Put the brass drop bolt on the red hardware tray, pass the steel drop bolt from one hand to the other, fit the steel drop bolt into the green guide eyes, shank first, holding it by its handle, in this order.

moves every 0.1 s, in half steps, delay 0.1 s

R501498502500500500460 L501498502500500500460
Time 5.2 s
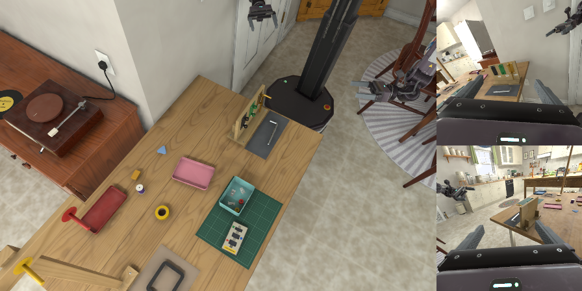C561 R561734551517515403401502483110e579666666 L649734455402508517519539590110e735659491

R499498496502502499460 L492500502499500498460
R496494487505504496460 L478502502499502496460
R492490471510508493460 L453508503497504490500
R485486456518512489460 L426512504498504484460
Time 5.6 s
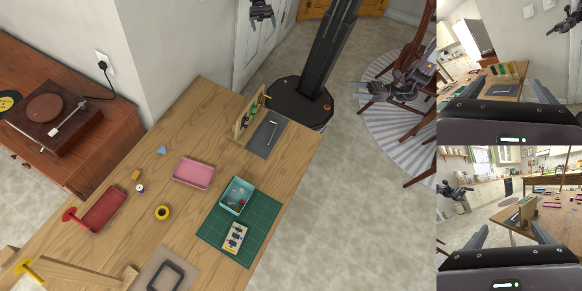C561 R560734549515518403401504485085e579666666 L645735455402510518521539590095e734659490

R482482445523516485463 L407514504496506480460
R481482441524518483500 L401516503494506479467
R483482440524518483500 L399518504494506479500
R483480440525518485500 L400518506496506478500
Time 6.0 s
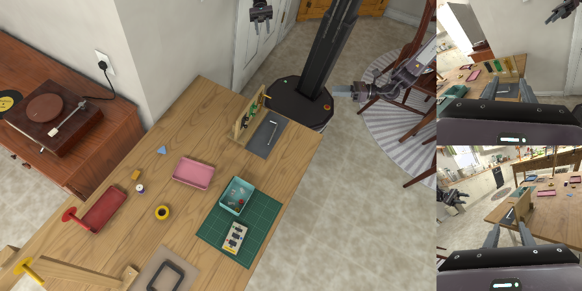C561 R556730536506533406401517499040e579669664 L625738456405525521530539587040e726658483

R483480442525518485500 L399516504493506477500
R483482447523516485500e487534454 L399516504493506477500
R488484458519512488500 L399516504494506479500
R492488471514510492500 L399516504494506479500
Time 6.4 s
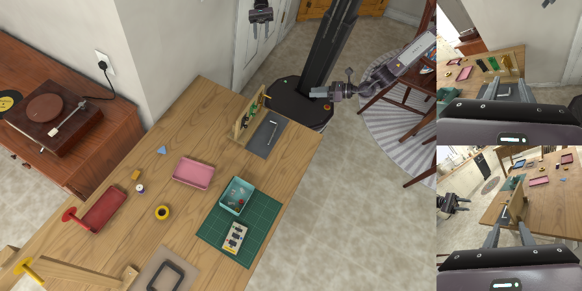C561 R552727523500549413405527515040e577675656 L602743456412540525540536584040e712660477

R496492487507506496500 L402516505494506479500
R499498498 L404516507493506481500
L415518508493504483500e396496494
L428520510497502488500e404494500
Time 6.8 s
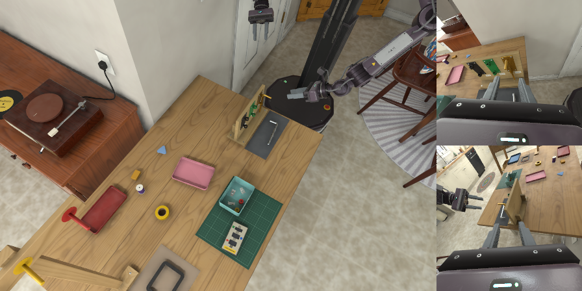C561 R552726520498553415406529520040e575678651 L580747457420553527549534580040e691662474

L450520508498502494500
L471516508
L487508506
hold
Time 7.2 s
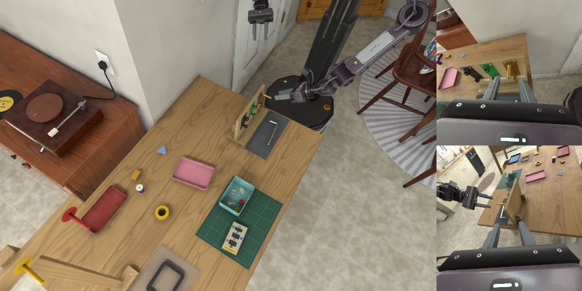C561 R551726521498553415406529520040e575678652 L570751459423557527552532579040e676662475

hold
hold
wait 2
R502498501
L505496503
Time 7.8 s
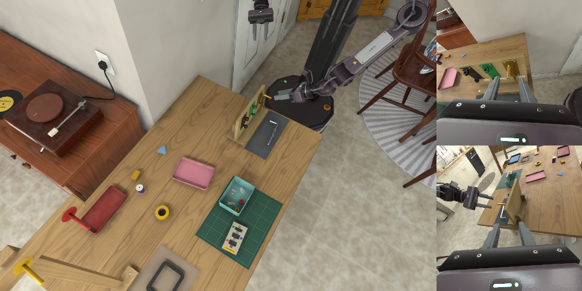C561 R551726521498553415406529520040e575678652 L570751459423557527552532579040e675662475

hold
hold
hold
L495502504500498500488
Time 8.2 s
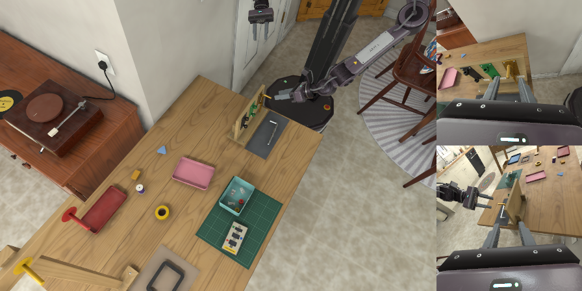C561 R552726521498553415406529520040e575678652 L570751459423557527552532579040e676662475

R502498501 L489506505
L482514509
L474520510498498501500
L470522511498496501500
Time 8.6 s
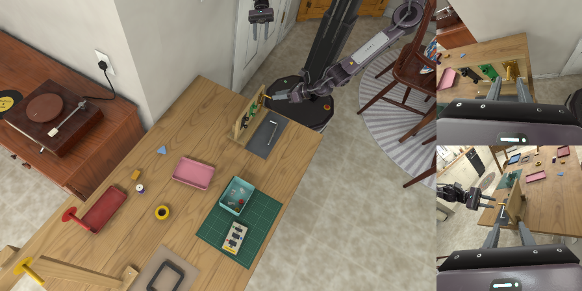C561 R552725520498553415406529520040e576678652 L567754460422557526551532580028e672663477

L472520510
L480516510499498498500
L487508506
L497502503498498501500
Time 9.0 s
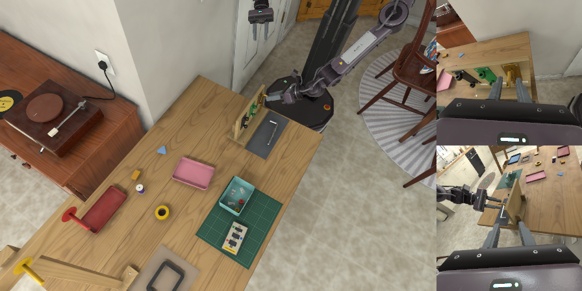C561 R552726521498553415406529520040e576678652 L561758462422558525550533580028e664667482

hold
hold
L502496501500500500472
hold
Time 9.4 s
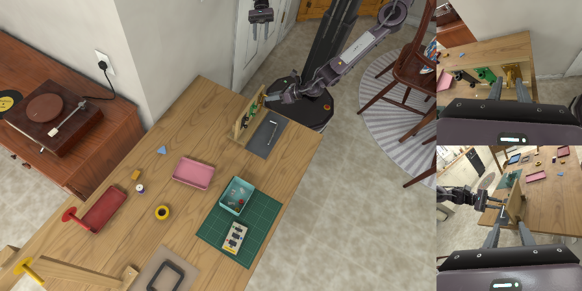C561 R552725521498553415406529520040e576678652 L561759462422558524549533581028e663667483

hold
hold
hold
hold
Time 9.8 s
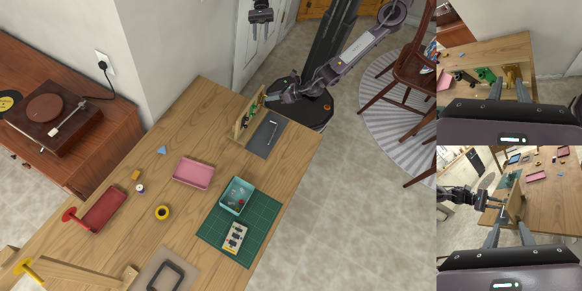C561 R552726521498553415406529520040e576678652 L560758462422558524549533581028e663667483

L504498501
hold
hold
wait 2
L504492501
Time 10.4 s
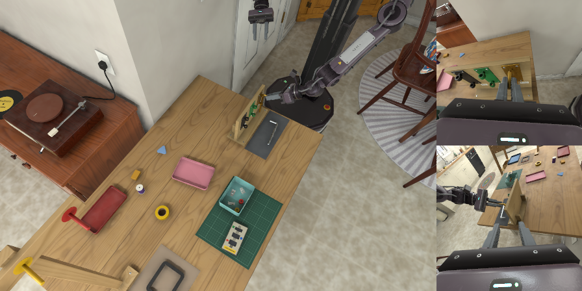C561 R552725521498553415406529520040e576678652 L560758462422558524549533581007e663667483

L504484501
L502468501
L504454501
L504440501
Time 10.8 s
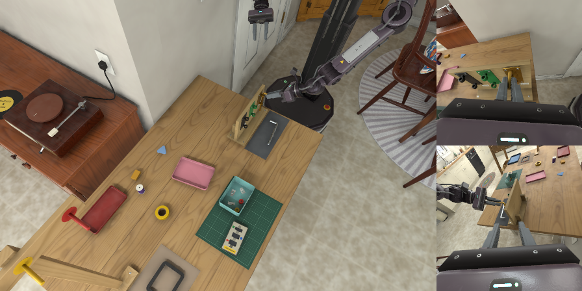C561 R552726521498553415406529520040e576678652 L560754462422558524549533581007e665665481

L502430501
L502424501e530458466
L502422501
L502422501
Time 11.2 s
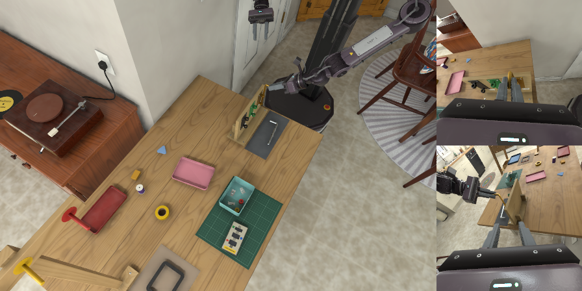C561 R552725521498553415406529520040e576678652 L560739462422558523549533581007e674658473

L502422501
L504422501
L506422500
L513424496
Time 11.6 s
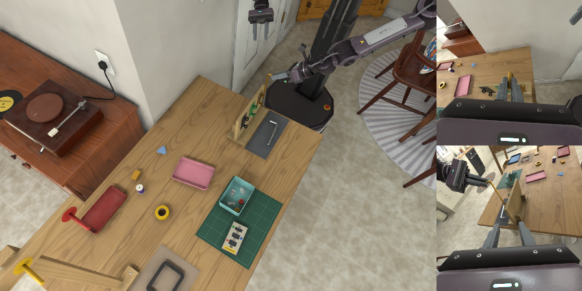C561 R552726521498553415406529520040e576678652 L561723462422558524549533581007e681650468

L518430491
L520446490
L517464493
L510482497
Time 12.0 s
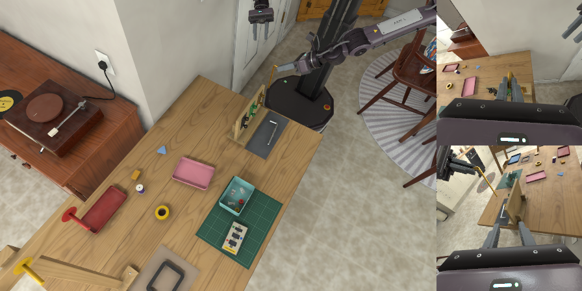C561 R552725521498553415406529520040e576678652 L564710460422558524549533581007e687643465

hold
hold
hold
hold
hold
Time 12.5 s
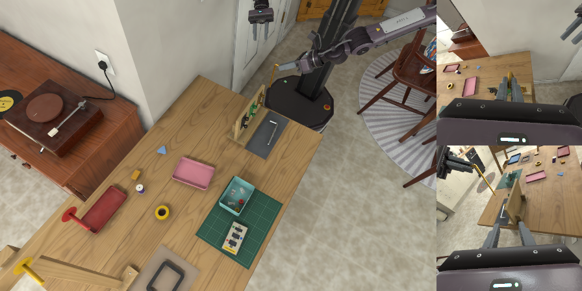C561 R552726520498553415406529520040e576678652 L565708459422558524549533581007e688642465

B500503498
B500506495
B501509493
B501511491
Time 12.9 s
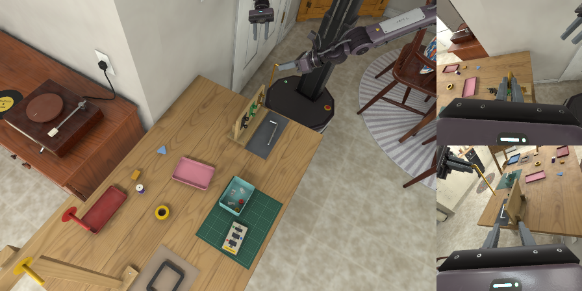C561 R552726521497553415407529521040e577678651 L564708460422558525550533580007e688642464

B501515489
B502518487
B502520484
B502523482
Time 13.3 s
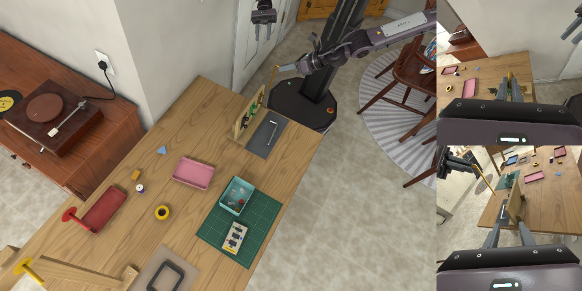C561 R555725519494553415407529524040e583678649 L565708458423558527553533578007e689642458

B502526480
B503528478
B503531476
B503534474
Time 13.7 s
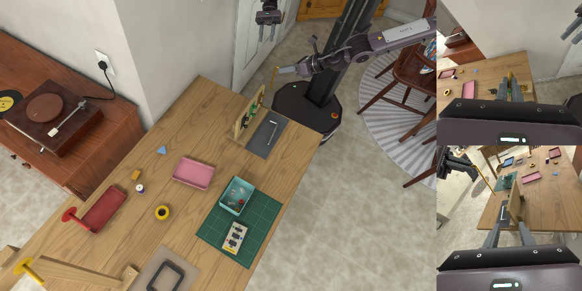C561 R558725518489553416409529530040e595678646 L565708455425558532558533575007e688642448

B504536471
B504539469
B504541468
B504543467
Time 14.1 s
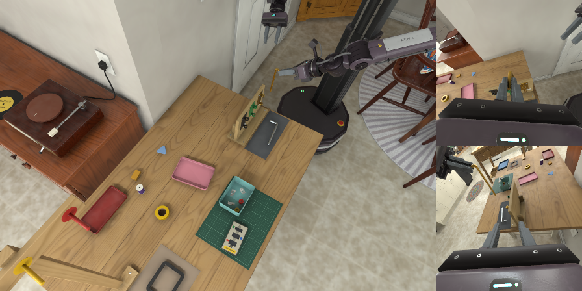C561 R564726515481553417412529538040e611678639 L564709452428558539564533569007e687642434

B505546465
B505549462
B506550461
B506552460
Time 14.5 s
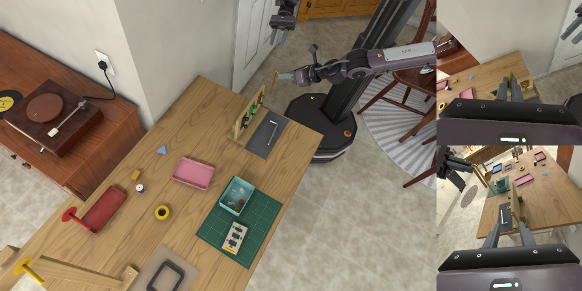C561 R570725510472553420417529548040e630678629 L564708448433558547571533562007e684642417

B506554458
B506556456
B506557455
B507559454
